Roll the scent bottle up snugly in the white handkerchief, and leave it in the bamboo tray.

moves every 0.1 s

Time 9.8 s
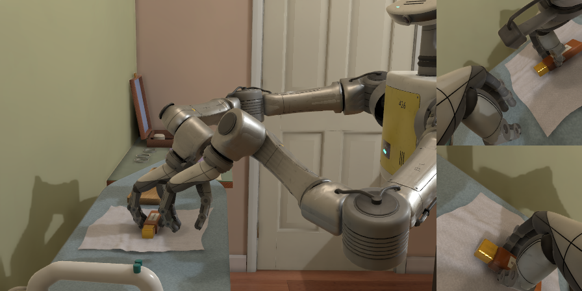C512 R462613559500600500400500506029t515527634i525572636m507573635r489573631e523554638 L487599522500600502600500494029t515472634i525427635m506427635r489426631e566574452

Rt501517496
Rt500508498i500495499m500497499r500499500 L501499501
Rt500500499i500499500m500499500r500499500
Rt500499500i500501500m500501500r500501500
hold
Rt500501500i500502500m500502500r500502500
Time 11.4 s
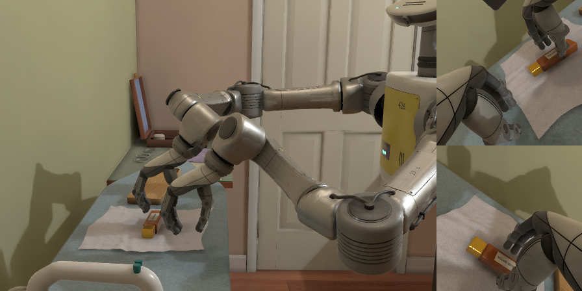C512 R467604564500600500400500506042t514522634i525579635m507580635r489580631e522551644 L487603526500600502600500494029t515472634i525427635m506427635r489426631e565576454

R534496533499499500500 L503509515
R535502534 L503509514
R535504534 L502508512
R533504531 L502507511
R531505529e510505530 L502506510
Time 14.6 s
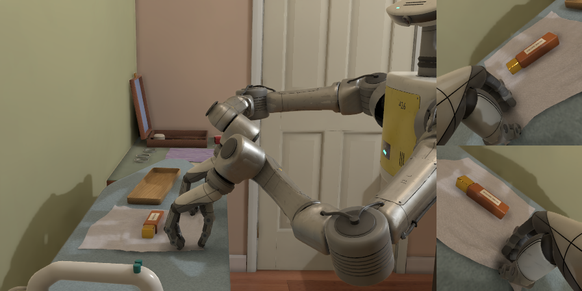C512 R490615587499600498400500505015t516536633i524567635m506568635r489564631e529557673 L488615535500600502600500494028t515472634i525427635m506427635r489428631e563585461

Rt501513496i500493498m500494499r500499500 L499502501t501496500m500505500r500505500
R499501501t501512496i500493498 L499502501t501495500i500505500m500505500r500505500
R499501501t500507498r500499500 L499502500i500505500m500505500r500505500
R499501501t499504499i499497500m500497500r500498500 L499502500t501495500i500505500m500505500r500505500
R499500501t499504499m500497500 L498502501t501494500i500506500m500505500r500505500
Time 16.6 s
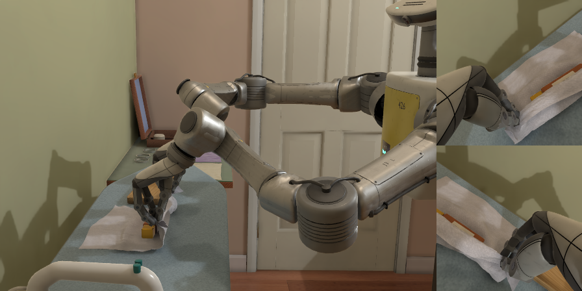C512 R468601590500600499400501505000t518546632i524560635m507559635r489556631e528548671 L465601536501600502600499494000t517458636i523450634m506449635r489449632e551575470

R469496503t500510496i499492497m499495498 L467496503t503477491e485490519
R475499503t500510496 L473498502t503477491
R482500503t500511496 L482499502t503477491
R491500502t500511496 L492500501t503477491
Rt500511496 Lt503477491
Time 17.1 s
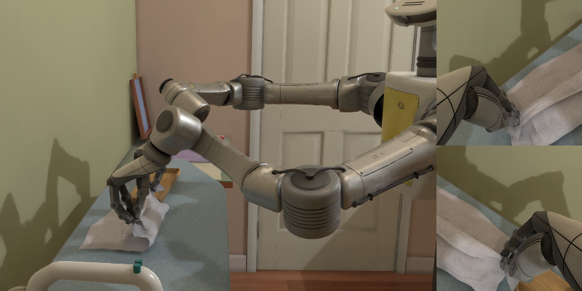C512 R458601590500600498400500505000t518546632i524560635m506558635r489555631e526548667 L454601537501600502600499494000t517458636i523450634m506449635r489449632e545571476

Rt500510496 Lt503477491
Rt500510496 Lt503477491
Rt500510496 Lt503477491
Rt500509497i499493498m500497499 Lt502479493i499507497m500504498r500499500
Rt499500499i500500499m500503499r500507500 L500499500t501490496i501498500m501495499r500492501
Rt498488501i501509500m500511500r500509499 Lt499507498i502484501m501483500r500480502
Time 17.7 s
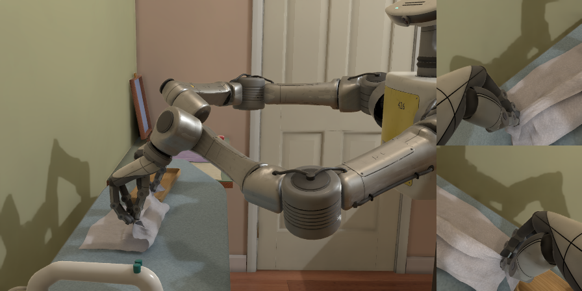C512 R458601590500600498400500505000t518545632i524560635m506559635r489557631e526548667 L454601536500600502600500494000t517457636i524449634m506448635r489446632e545571476

Rt497482502i501513501m500515501r500514500 Lt498515499i501483501m501479500r500480500
R501499500i501512501r500511500 Li501482501m500484501r500486499
Rr500509500 Li500488500m500492500
Ri500502500r500505500
hold
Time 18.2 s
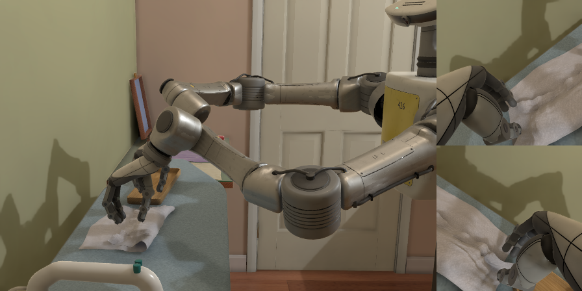C512 R458601590500600498400500505030t515528634i525574635m506574636r489573631e526548667 L454601536500600502600500494029t515472634i525427636m507427635r489426632e545571477

hold
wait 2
R501499500 L501499500
hold
R500499500 L500499500
hold
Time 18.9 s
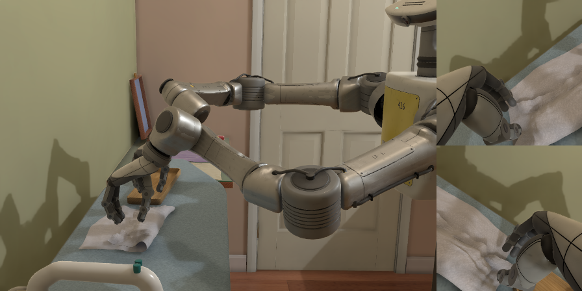C512 R458601590500600498400500505030t515527634i525574635m506574636r489574631e526548667 L454601536500600502600500494030t515472634i525426635m507426635r489426632e545571477

R499499501 L499499501
R494500501 L495500501
R485502500e497508489 L486501502
R477504500 L477504502
R470507500 L470505503
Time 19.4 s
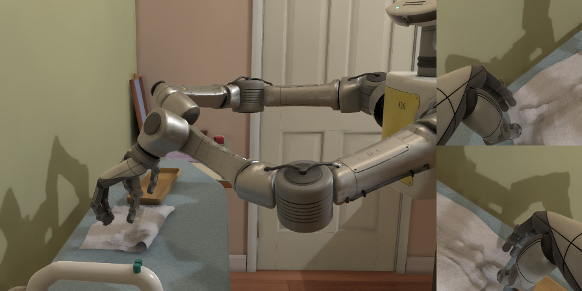C512 R450603590500600499400501505030t515527634i525574635m506574636r489574631e525550663 L446602537501600502600499494030t515472634i525426635m507426635r489426632e543570481

R467508500 L468508503
R469512500 L470512503
R476516500 L476517502
R486521500 L486520502
R494522500 L495521501
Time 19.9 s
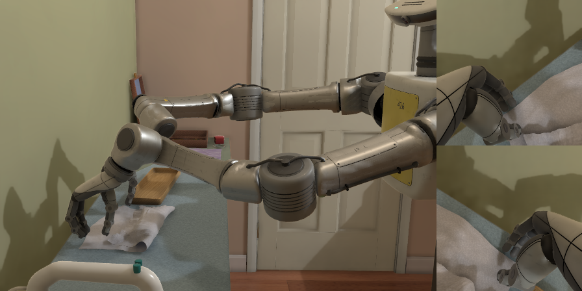C512 R437612590501600499400501505030t515527634i525574635m506574636r489574631e523553653 L433611538501600502600499494030t515472634i525426635m507426635r489426632e537570494

R499518500 L500518500
R501511499 L501512500
R502505501 L502506500
R502503501 L502502500
hold
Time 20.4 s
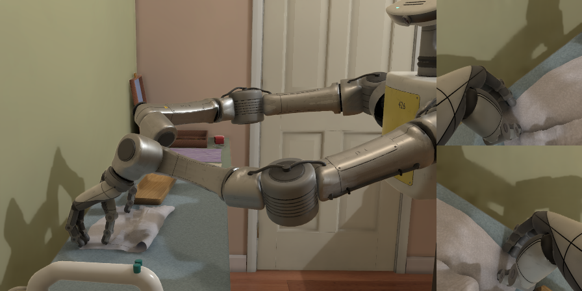C512 R436615589499600498400500505030t515528634i525574635m506574635r489574631e524556652 L433615538500600502600500494030t515472634i525426635m507426635r489426632e538573495

Rm501500500
Rt501504500i500498500m500497500r500498500 Lt501496500i500503500m500502500r500504500
R502502501t501506500i500496500m500495500r500495500 L502502500t501494500i500505500m500504500r500506500
R503502501i500495500 L503502500i500505500m500504500r500506500
R503502501t501506500i500495500m500495500r500495500 L503502500t501493500i500506500m500504501r500506500
R503502500t501506500i500495500m500495500r500495500 L503502500t501493500i500506500m500504501r500506500
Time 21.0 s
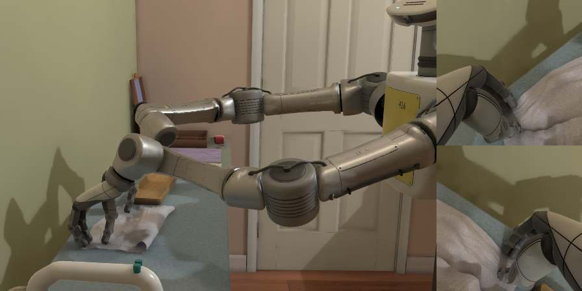C512 R437615589500600498400500505021t515531635i525569635m506569635r489569631e524556652 L434615538500600502600500494022t515469635i525432636m507431635r489433632e538573494

R503502500t501506500i500495500m500495500r500495500 L503502500t501493500i500506500m500505500r500506500
R503502500t501507499i500495500m500495500r500495500 L504502500t501493499i500506499m500506499r500506499
R503502500t501507499i500495500m500495500r500495500 L504502500t501492499i500506499m500506499r500506499
R503502500t501507499i500495500m500495500r500495500 L503502500i500505500m500505500r500506500
R504502500i500495500m500495500r500495500 L503502500t501494499i500504500m500504500
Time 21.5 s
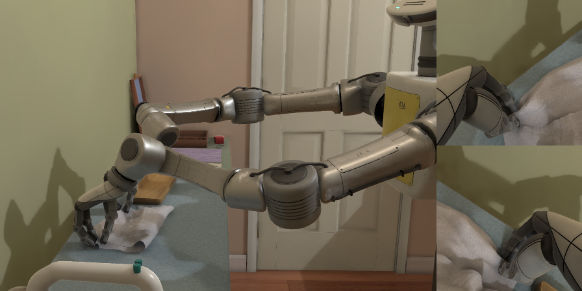C512 R438615589500600498400500505008t516537635i525562636m506562635r489562631e524556653 L435615537500600502600500494006t516462635i525440635m507438635r489441631e539573493

R504502500t501505500i500494500m500495500r500495500 L503502500t501494499i499504500m500505500r500505500
R504502500t501504500i500494500m500495500r500495500 L503502500t501494500i499505500m500505500r500505500
R504502500t501504500i499493499m500495500r500495500 L503502500t501495500i500505500m500505500
Rt501504500i499493498m500494500r500495500 L503502500i500506499m500505500
R506499500t501505500m500499500 L506499500t501495498i499504498m500502499
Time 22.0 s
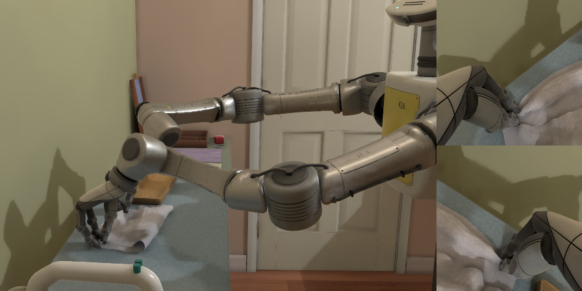C512 R439615589499600498400499505000t517542635i525555636m507555636r489553631e524556654 L435615538500600502600500494000t517458636i526444636m507444636r489448632e539574492

R511492500t500504499i499496499m500498499 L511492498t502487496i498508497m499504498e502496491
R516483501t501511496i498492497m500496497 L517482496t502480493i497510496m499505497
R522473501t502518494i497489496m499493497 L522473496t503476492i497511496m499505498
R527471500t502521492i497488495m499493497 L527471496t503476492
R530474500t502521492e503492514 L531474496t503477492m500504498
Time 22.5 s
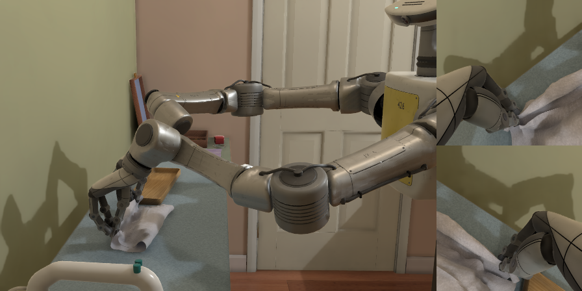C512 R448606590499600498400499505000t517542635i526553635m506553636r489551631e525551661 L444606536499600502600501494000t517457636i526445636m506446635r489449632e542572483

R531480499t502521492 L532480496t503478492
R531487499t502520492 L532487496t503478492
R526492499t502520493 L527493496t503478492
R515497500t502520493 L515497498t503478492
R505499501t502520493 Lt503478492
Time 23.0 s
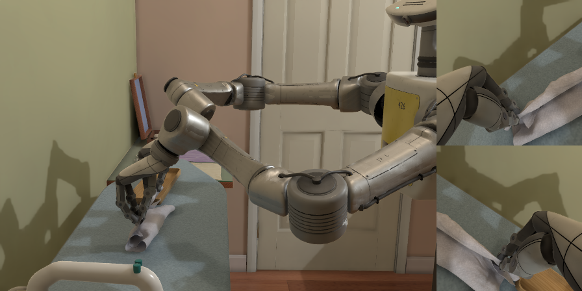C512 R461600589499600498400499505000t517543635i527553635m506553636r489551631e526548667 L458600535499600502600501494000t517457636i526445636m506446635r489449632e547572474

Rt502520492 Lt503478492
Rt502520492 Lt503478492
Rt502520492 Lt503478492
Rt502520492 L502498499t503478492
Rt502520492 Lt503478492
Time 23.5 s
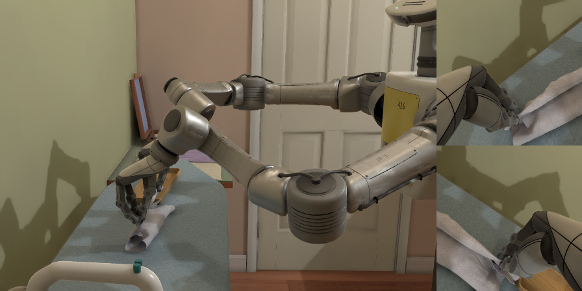C512 R461600589500600498400500505000t517543635i527553635m506553636r489551631e526548667 L458600535500600502600500494000t517457636i526445636m506446635r489449632e547572474

Rt502520493 Lt503478492
Rt502520493 Lt503478492
R506498501t502520493 L506498499t503478492
R519496500t502520492 L519496498t503478492
R529495499t502520492 L529495497t503478492
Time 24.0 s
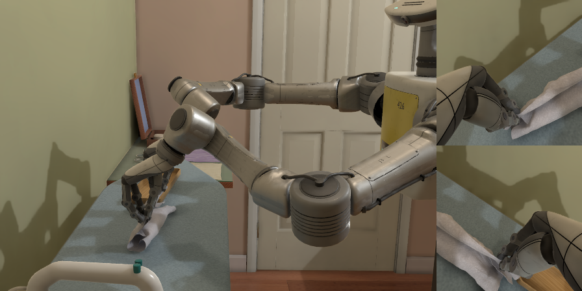C512 R466599589500600498400500505000t517544635i527553636m506554636r489551631e527547669 L463599535500600502600500494000t517457636i526445636m506446635r489449632e549573472

R533496498t502520492 L533496496t503478492e511502484
R529501498t502520492 L529501496t503478492
R521508499t502520492 L521508497t503478492
R512510500t502520492 L512510499t503478492
R505506501t502520492 L505506499t503478492
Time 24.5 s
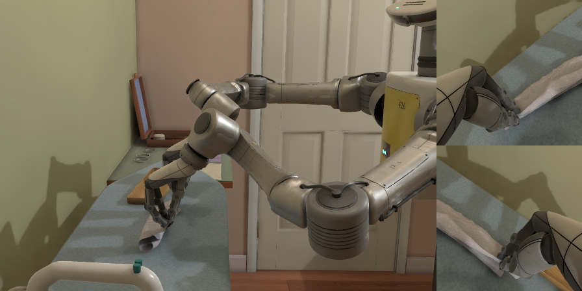C512 R477602588499600498400499505000t517543635i527553635m506554636r489551631e528548672 L474602535500600502600500494000t517457636i526445636m506446635r489449632e554575465

Rt502520492 Lt503478492
Rt502520492 Lt503478492
Rt502520493m500493497 Lt503478492
Rt502517494i496492497m500496498r500503501 Lt502482493i497510496m500502498r500497500
Rt499499498i499507501m501511500r499517502 L501499499t499499498i500494501m500489501r500490501
Rt496477500i501526502m500525501r500528502 Lt496520499i500477501m500479501r500471502
Rt495468500i501537501m500535501r500537500 Lt495530499i500473500m500475501r500471500
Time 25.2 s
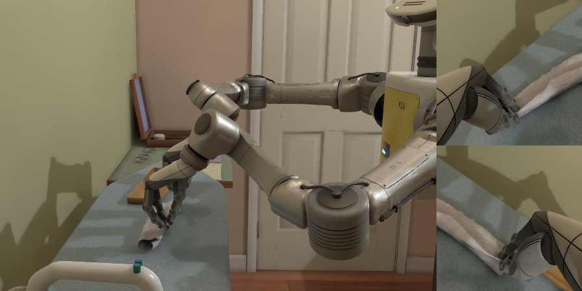C512 R477602588500600498400500506008t517539634i527562638m507565636r488567633e528548672 L474602534500600502600500494007t517459634i526437637m506435636r489436633e555576465

Rt495472499i499527498m500524499r500524498 Lt496527500i499480499
Rt498486499i497515497m500513498r500511498 Li499487498m500486499r500489498
Ri498504498r500502499 Lr500494499
Lm500495500
hold
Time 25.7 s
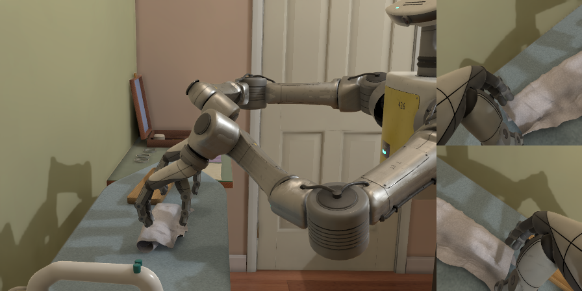C512 R477602588500600498400500505063t512511634i525590635m507590635r489591632e528548672 L474602534500600502600500494058t512486634i525412635m507412635r489412631e555576465

hold
R502499500
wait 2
L502499500
R502499500 L503499500
R503499500 L503499500
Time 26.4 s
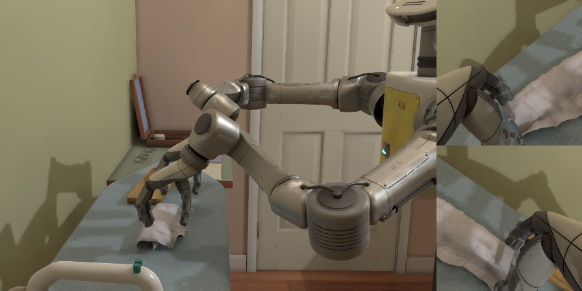C512 R477602588500600498400500505063t512511634i525590635m507590635r489591632e528548672 L474602534500600502600500494058t512486634i525412635m507412635r489412631e555576465

R504498494 L503497495
R503496481 L503493483
R499496470 L500490473500501500500
R492497465 L494489469500503500500
R486499466e490504461 L489488470499505500500
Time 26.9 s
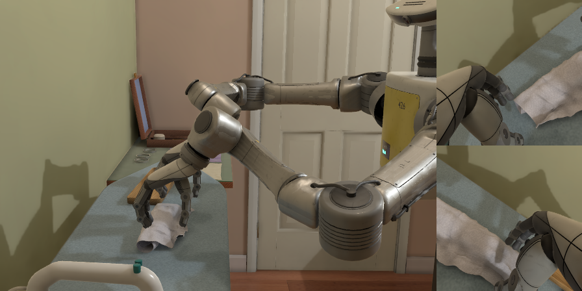C512 R477601577500600499400500505063t512511634i525590635m507590635r489591632e525548662 L474599524500600502600500492058t512486634i525412635m507412635r489412631e559573459

R483500468501500500500e492505461 L486488472499505500500e504487490
R482501470 L485489473499505500500e504485491
R481501471 L485489474499505501500
R481505476 L487491476499504501500
R482508485 L489491480500504500500
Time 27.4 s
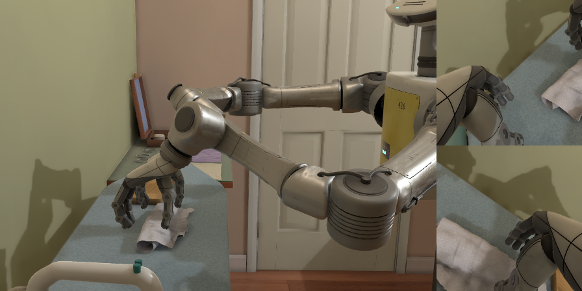C512 R467602561501600500400501506063t512511634i525590635m507590635r489591632e522549642 L466594509500600500599500483058t512486634i525412635m507412635r489412631e561566454

R486508494 L493493486
L497496495500501501500
L500498500
hold
hold
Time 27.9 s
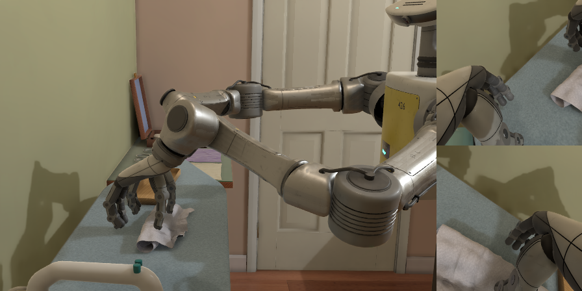C512 R463604559500600500400500505063t512511634i525590635m507590635r489591632e522550639 L464592505500600500598500480058t512486634i525412635m507412635r489412631e562565453

R500499501
R500500501t500502500i500498500m500499500r500499500
R501508501t501506500i500495500m500495500r500495500
R501517502t501509500i500492500m500492500r500492500
R501521502t502510500i500490500m500490500r500490500
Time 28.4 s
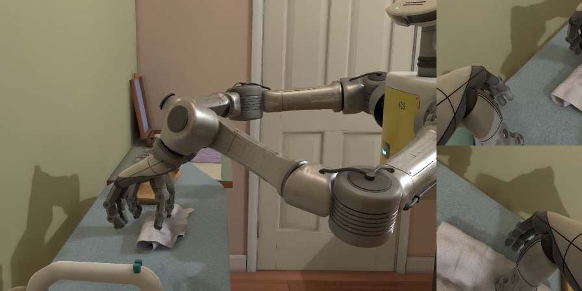C512 R463608559500600500400500505053t513516634i525586635m507586635r489586632e522552639 L464592505500600500598500480058t512486634i525412635m507412635r489412631e562565453

R501519501t502510500i500489500m500489500r500489500
R502514500t500498500i500489500m500489500r500489500
R503507500t499495500i500490500m500490500r500494500
R504502501t500505499i500499500m500500499r500495500
R504499501t502516498i499498499m500500499
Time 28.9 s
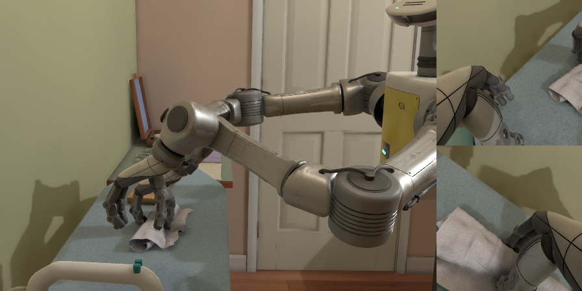C512 R463615559500600500400500505036t513519634i525571635m507571635r489573632e523555639 L464592505500600500598500480058t512486634i525412635m507412635r489412631e562565453

R504498501t502523496i499494498m500499499r500497500
R503498501t502519496
R503497501t502519496i499490498m500495499r500496499
Rt502519496
Rt502519496
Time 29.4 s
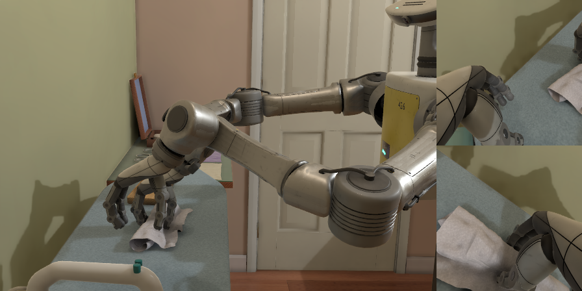C512 R464614559500600500400500505034t514524634i525574636m507574635r489573632e523555640 L464592505500600500598500480058t512486634i525412635m507412635r489412631e562565453

Rt502520495i499489497r500495499
Rt502520495
Rt502520495r500495498
Rt502520495
Rt502520495
R502498501t502520496m499495499r500496499
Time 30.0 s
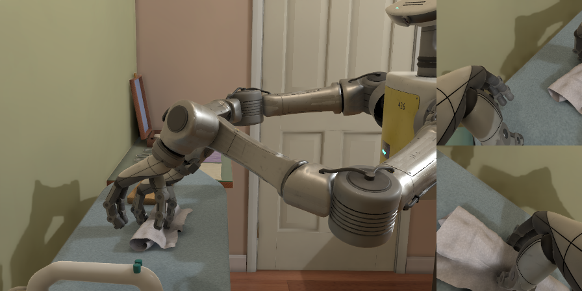C512 R465614559500600500400500505034t514524634i525574635m507573635r488572632e523555640 L464592505500600500598500480058t512486634i525412635m507412635r489412631e562565453

Rt502520496
Rt502520495
Rt502521495m500494498
Rt502521495
Rt502521495
R501491504t502521495
R499476509t502521495
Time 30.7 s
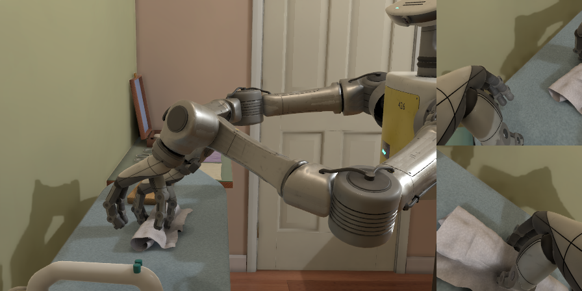C512 R465613559500600500400500505034t514523634i525574635m506573635r488572632e523554640 L464592505500600500598500480058t512486634i525412635m507412635r489412631e562565453

R495465518500501500500t502521495e499486510
R491461529t502521495e500484518
R487467538t502521495e502486526
R484480546t502521495e504493530
R482491551t502521495e506500532
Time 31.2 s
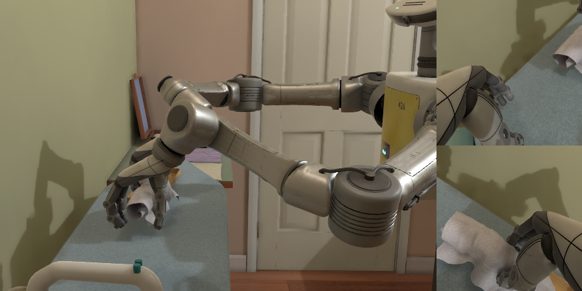C512 R458597575500600499400500506034t514523634i525574635m506573635r488572632e523547653 L464592505500600500598500480058t512486634i525412635m507412635r489412631e562564453

R482497552500501500500t502521495
R482498551t502521495
R482499552t502521495
R481498552501501500500t502521495
R482498552t502521495
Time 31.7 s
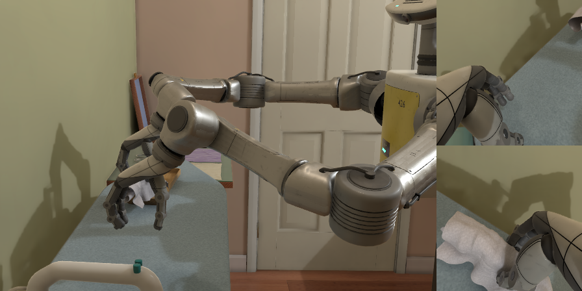C512 R447597602501600500400501507034t514523634i525574635m506573635r488572632e527547670 L464592505500600500598500480058t512486634i525412635m507412635r489412631e562564453

R482498551t502521495
R482498552500501501500t502521495
R482499552t502521495
R482499552t502521495e505507511
R484502549t502521495
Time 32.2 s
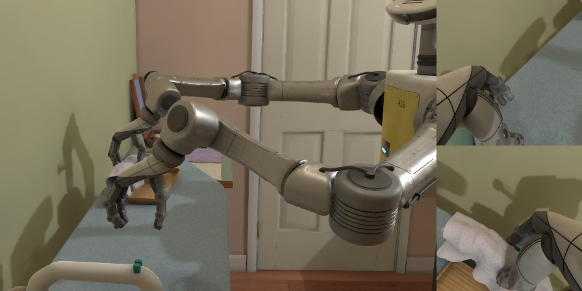C512 R436597629500600500400500508034t514523634i525574635m506573635r488572632e531547680 L464592505500600500598500480058t512486634i525412635m507412635r489412631e562564453

R489510546500499500500t502521495
R502516534500497500500t502521495
R522521517500496501500t502521495
R535519503500496501500t502521495
R537511498t502521495
